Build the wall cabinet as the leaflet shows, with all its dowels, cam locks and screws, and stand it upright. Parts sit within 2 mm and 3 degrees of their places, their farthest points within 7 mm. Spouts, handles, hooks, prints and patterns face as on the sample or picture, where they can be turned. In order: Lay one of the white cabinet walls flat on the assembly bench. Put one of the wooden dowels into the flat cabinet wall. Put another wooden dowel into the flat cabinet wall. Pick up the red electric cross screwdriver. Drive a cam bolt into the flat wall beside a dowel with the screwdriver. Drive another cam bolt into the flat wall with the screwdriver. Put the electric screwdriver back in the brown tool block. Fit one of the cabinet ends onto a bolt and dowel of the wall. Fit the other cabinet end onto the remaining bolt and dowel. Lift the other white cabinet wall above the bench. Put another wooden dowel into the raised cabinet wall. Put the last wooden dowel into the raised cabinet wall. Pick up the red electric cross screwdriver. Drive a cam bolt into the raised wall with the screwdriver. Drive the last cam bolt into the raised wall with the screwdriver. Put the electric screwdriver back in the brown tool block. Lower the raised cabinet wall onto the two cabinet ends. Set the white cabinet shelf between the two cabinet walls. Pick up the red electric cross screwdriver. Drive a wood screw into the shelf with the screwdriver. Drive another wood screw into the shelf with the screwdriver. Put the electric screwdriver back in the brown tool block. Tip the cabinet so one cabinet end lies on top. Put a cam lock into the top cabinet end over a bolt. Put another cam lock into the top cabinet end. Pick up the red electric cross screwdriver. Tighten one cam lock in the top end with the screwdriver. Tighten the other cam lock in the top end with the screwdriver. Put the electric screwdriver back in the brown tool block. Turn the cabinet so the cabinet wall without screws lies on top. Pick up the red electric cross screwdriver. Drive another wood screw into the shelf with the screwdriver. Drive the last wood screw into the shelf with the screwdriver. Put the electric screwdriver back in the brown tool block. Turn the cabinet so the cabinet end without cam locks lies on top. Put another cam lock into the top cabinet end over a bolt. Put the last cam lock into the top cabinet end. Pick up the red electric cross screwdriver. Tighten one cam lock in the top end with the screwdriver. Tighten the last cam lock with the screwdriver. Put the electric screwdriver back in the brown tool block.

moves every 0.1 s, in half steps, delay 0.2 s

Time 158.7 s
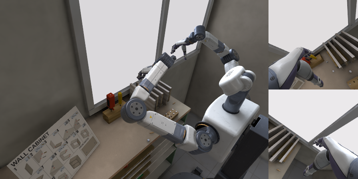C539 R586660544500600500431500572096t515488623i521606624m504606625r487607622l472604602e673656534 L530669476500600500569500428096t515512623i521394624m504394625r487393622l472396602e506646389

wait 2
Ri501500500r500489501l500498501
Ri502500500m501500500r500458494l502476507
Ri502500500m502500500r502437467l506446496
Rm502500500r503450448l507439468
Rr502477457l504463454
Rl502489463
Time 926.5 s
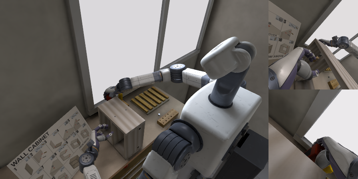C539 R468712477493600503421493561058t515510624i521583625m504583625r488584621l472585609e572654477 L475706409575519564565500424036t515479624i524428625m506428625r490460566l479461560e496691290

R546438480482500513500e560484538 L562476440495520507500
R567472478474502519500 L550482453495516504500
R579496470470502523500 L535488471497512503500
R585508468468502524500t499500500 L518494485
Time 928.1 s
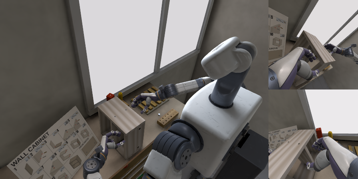C539 R515699443444559441426497567058t515510624i521583625m504583625r488584621l472585609e637668481 L491701393583526549551500414036t515479624i524428625m506428625r490460566l479461560e498679275

R542514423468502524500
R539512434473502520500
R530510449480500517500
R518506472488500510500
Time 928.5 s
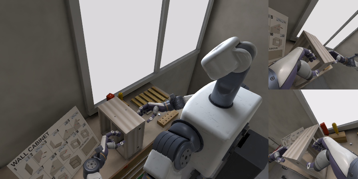C539 R523700428436535432427499568058t515510624i521583625m504583625r488584621l472585609e650680467 L491701393583526549551500414036t515479624i524428625m506428625r490460566l479461560e498679275

hold
hold
hold
hold
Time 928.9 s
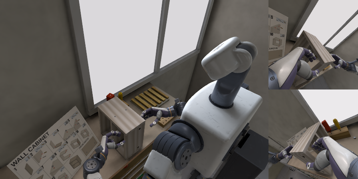C539 R526701423434526430427500569058t515510624i521583625m504583625r488584621l472585609e656686458 L491701393583526549551500414036t515479624i524428625m506428625r490460566l479461560e498679275

hold
Rt500506500i500494500m500494500r500494500l500493500 Lt500495500i500504500m500504500
Rt500512500i500488500m500488500r500488500l500487500
Rt500512500i500488500m500488500r500488500l500488500 Li500504500m500504500
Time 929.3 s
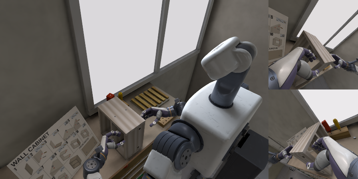C539 R526701423434526430427500569057t515511624i521583625m504583625r488584621l472585609e656686458 L491701393583526549551500414036t515479624i524428625m506428625r490460566l479461560e498679275

Rt500511500i500488500m500488500r500488500 Lt500501500i500499500m500499500
Rt500505500i500495500m500495500r500495500l500495500 Lt500494499i500503500m500502500r500500499l500500499
Rt500503500i500496500m500496500r500496500l500496500 Lt500498500m500503500r499500500l500499500
Rt500500499m500499500 Lt500492498i499504499m500504499r500500499l500500499
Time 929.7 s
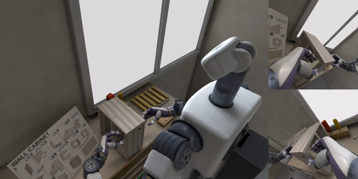C539 R526701423434526430427500569029t515524625i521568626m504568625r488569621l472572609e656686458 L491701393583526549551500414029t515475624i524431625m506431625r490460566l479461560e498679275

Rt501508498i500494499m500497499 Lt500501500i500501500m500501500r500500501l500500501
Rt500502500i500499500m500499500 Lt500493498i500503499m500503499r500500499l500500499
Rt501507499i500496499m500498499 Lt500504501i500498501m500498501r500500501l500500501
R497502497t500497501i500502500m500501500 L504502502t500495499i500502499m500503499r500500499l500500499
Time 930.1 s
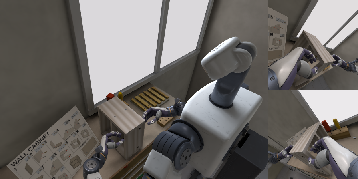C539 R526701423434526430427500569021t515529623i521564625m504566625r488567621l473569609e656686458 L491701393583526549551500414020t515470623i523435625m506434624r490460566l479461560e498679275

R482506481t500498500 L520506512t500504502i500498501m500499501r500500501l501500500
R467512467t499497501m500501501e464534485 L538512523t500503501i500499500
R465512464 L540512526i500499501
R473512473 L531510521
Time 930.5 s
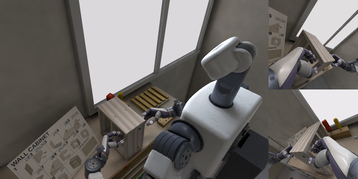C539 R524702421434526430427500569022t515528624i521565625m504566625r488567621l473569609e655687457 L493702394583526549551500414019t515469624i524435625m506435625r490460566l479461559e498680275

R482506481 L523506515
R487504487 L518506509
R494502492 L509502505
R497502497
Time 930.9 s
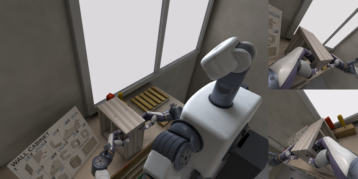C539 R519704416434526430427500569023t515528624i521565625m504566626r488567621l473569609e649693454 L499704398583526549551500414022t515472624i523434626m506434625r490460567l479461559e499682277

hold
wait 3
Rt500506500i500496500m500494500r500495500l500495500 Lt500495500i500506500m500505500
hold
Rm500494500r500495500l500495500 Lt500495500i500506500m500505500
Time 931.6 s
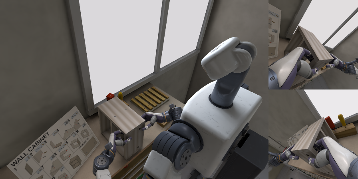C539 R519704415434526430427500569023t515528624i521565625m504566626r488567621l473569609e648694453 L500704399583526549551500414022t515472624i523434626m506434625r490460567l479461559e499682277

Rt500505500i500496500m500499499r500495500l500495500 Lt500496500i500500499m499500500
Rt500500499i500496500r500495500l500495500 Lt500494498i499505498m500503498r500500499
Rt500502499i500499500m500498499r500495500l500495500 Lt502481493i498512496m499509496r500500497l500500498
Rt501515495i500494497m500494498r500498499 Lt503470486i497519493m499516492
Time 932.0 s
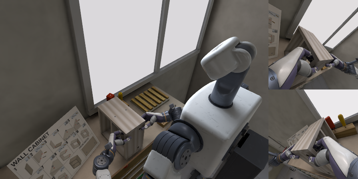C539 R519704415434526430427500569014t515532625i521561625m504561626r488561622l473562609e648694453 L500704399583526549551500414015t515468625i524438626m506438626r490460567l479461559e499682277

Rt503528489i499488495m500491497r500496498 Lt504467484i497520492m499517492r500500497l500500497
Rt505537482i499483493m500490496r501494498 Lr500500497
Rt505536483r501495498l500498499 Lr500500497l501499498
Lr500500497l501499498
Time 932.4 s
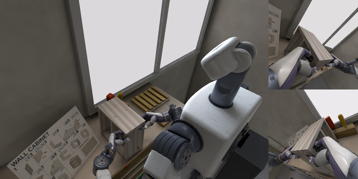C539 R519704415434526430427500568011t515533624i521560625m504560625r487559622l472558609e648694453 L500704399583526549551500414011t515466624i524440625m506440624r490460564l479461557e499682277

Rr500494498 L500500500r500500497l500499498
Rm501490496r500495498l501498500
Lr500499497l500500498
hold
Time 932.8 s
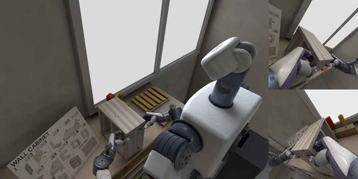C539 R519704415434526430427500568010t515534624i521559625m504559625r488559622l472558609e648694453 L500704399583526550551500414011t516466624i524440625m506440625r490460560l479460554e499682277

Ll500499498
R500500503
Lr499499499
hold
hold
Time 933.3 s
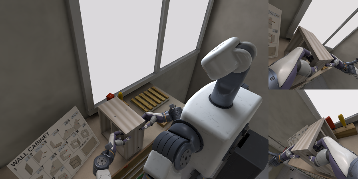C539 R519704415434526430427500568010t515534624i521559625m504559625r487559622l473557609e648694453 L500704399583526550551500414011t516465624i524440625m506440625r490459557l478459551e499682277

R503478500491500492500 L503478497492502494500r500498499
R504456499482500484500 L505456496483502486500
R506438498478500480500 L505438496479500481500
R506438498478502480500 L506440495478500480500
R506440498478500480500 L506442498479500478500
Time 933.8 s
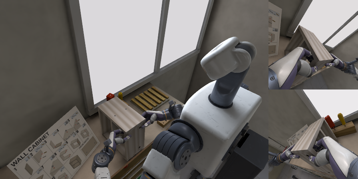C539 R519699415435525428427509568010t514534624i521559625m504559625r487559622l472558609e647692456 L500699398585524548551491414011t515465624i524440625m506440625r490457556l478459551e495678276

R504446502476500481500e473468549 L504446499481502480500
R499450506476500481500e470466548 L500450503479502481500
R496454508478500480500e469470541 L495454507478502480500
R493456511478500480500e468472537 L492458509478500480500
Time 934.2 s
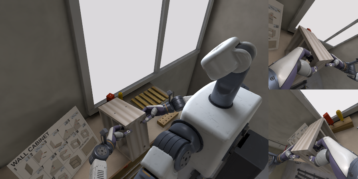C539 R520689415438523424430529566010t514534624i521559625m504559625r487559622l472558610e643687465 L501689398587519545549472417011t515465624i524439625m506440625r490457556l478459551e484666275

R493458514476500478500 L493460511478500480500
R492462515478500480500 L492462512478502480500
R490464516476500481500 L489466515479502478500
R485470520476500481500 L486470517479500478500
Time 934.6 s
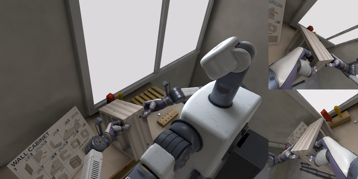C539 R518681417441520421435547560010t514534624i521559625m504559625r487559622l472558610e637682472 L500681400589514542544453423011t515465624i524439625m506440625r490457556l478459551e477657278

R485472523476500478500 L483472520478500480500
R484474524476500478500 L484474521479502481500
R485478523478500480500t505534484m501489495r501494497l500497499 L485478520481500480500
R491482518478498480500 L493484514481498480500
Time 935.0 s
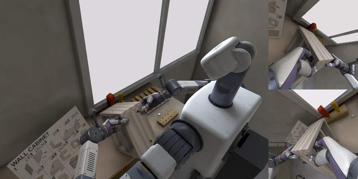C539 R515676421444515419443564551010t515535624i521560625m504560625r487559622l472558610e631677477 L497676404591508541536437432011t515465624i524439625m506440625r490457556l478459551e472657283

R499486508479498481500 L501486504481498480500i496521491
R505490503477496482500 L507488499482498481500
R507494502480496483500 L510492497483498483500
hold
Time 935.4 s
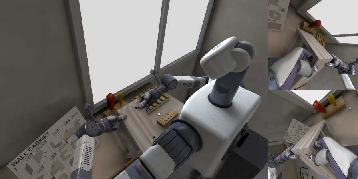C539 R513674423447511416452578541010t516536624i521561625m505560626r487559621l472556609e627673480 L495674406591501542527423442011t516464623i522438626m506440625r490457556l478459551e470660288

R501494502495500497500 L504492499496500495500
R501494502497500500500
Rt502532484i499481492m500488494r501496498l501499500
L503494497t503469485
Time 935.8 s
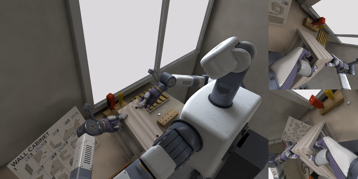C539 R514674424448508415457584534010t516536624i521561625m505560626r487559621l472556609e626672481 L496674406590498543523417448011t515464623i521438626m506439625r490457556l478459551e469659289

hold
hold
L503494497
hold
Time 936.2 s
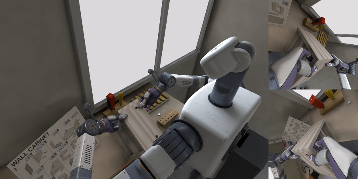C539 R514674424449508414457584534010t515536624i519561625m504560625r488559621l472557609e626672481 L496674406590498543523418448011t515464623i522438626m506439625r490457556l478459551e469659290

R500496503 L500496500
R498498507500502500500 L497498505
R495502509 L494502508502502499500
R496506508 L494506508
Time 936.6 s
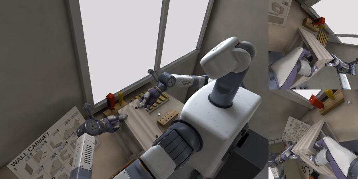C539 R514674424449508414457584534010t515536624i519561625m504560625r488559621l472557609e626672481 L496674407590499543523417448011t515464623i522438626m506439625r490457556l478459551e469659290

R487510516495502497500 L486510514499502496500
R470514533488502489500 L469512531491502489500t503470485
R454516551483502483500i501482493r500496499l502498499 L453516550485502482500
R443522560478500480500 L444522557481502480500
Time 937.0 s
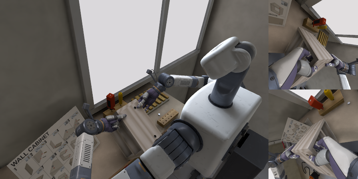C539 R512676426448507415458585533010t515535624i519561625m504560625r488559621l472557609e625673481 L493676409591497542521416449011t515464623i522438626m506439625r490457556l478459551e468662292

R442526561476500478500 L442526559479500478500
R445528559478500480500 L445528556479500478500
R450530555481500480500e442496499 L450530555481500480500
R451534554479502478500 L451534551481500480500
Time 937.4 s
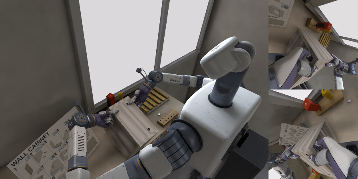C539 R501681437449502414470593520010t515535624i522561625m504560625r487559621l473557609e616674481 L482681420590491543509408461011t515464623i522438626m506439625r490457556l478459551e466669307

R454536551481502480500 L454536548481500480500
R457536546480502483500 L459536545482500481500
R467532538486502486500 L467532535487500485500
R478524526488500489500 L476524525490500488500
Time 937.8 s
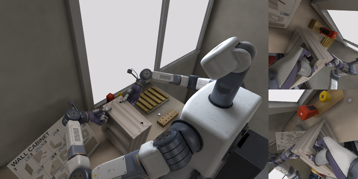C539 R491688448449498414483598507010t515535624i522561625m504560625r487559621l473557609e604674480 L473688431588485545497403474011t515464623i522438626m506439625r490457556l478459551e464673324

R486516517492500491500 L484516516492500491500t502470485
R489514515492500494500 L489512512494500492500
R490512513495502494500 L491510511496500495500
hold
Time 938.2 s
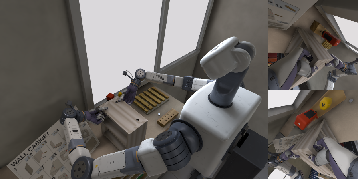C539 R486693453449495414491600499010t515535624i522561625m504560625r487559621l473557609e596674478 L468693436587482546489402482011t515464623i522438626m506439625r490457556l478459551e464674335

R500502503
L502500499
L502500499
Rt502526488i498486494m500490495l500499500
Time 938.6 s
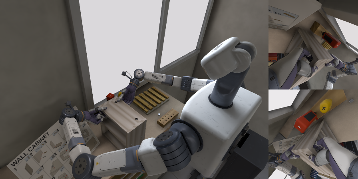C539 R485695454448494415493600498010t515535624i522560625m504560625r487559621l473557609e593674477 L466695437587482546488402483011t515464623i522438625m506439625r490457556l478459551e464673339

Rt500510497i499495498m500496498r500499500 L502502499
Rt500499500i500501500m500501500r500501500l500501500 L502506499
Rt500497500i501503500m500503500r500503500l500503500 L502508499t501469485i499520492
Rt500496500i501505500m500505500r500505500l500504500 L503510500
Rt500484500i500516500m500515500r500515500l500516500 L503512500
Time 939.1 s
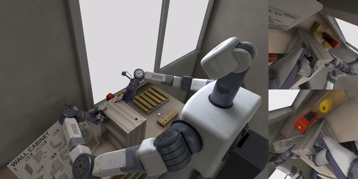C539 R484695454448494415493600498014t515533625i522562625m504561625r487560621l473558609e593674477 L466695437587481546488402483010t515466624i522440625m506441625r490457556l478459551e464674339

R501502502r500515500l500514501 L504514502i498517494m499514493
R514504523i499508500l500512500
R527506548t500496500l500508500
R533504558t500499500l500505499 Lt500465484i497514494m500511494
